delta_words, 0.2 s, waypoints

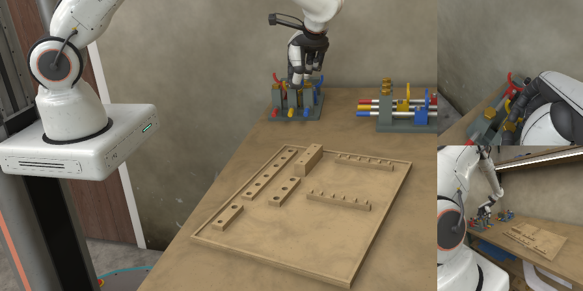R 154 447 1283, -22 97 0, 6 2 100, 6, tips 25 45 154, 26 83 157, 9 61 101, -14 57 90, -30 56 81. Base. Camera 541, -6 42 90, 99 13 0

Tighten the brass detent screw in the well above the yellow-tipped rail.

R left 2 up 1 cw 22 tipright 1 close 6t502524488i505476486m500500495r500500496l501501496 B500500500
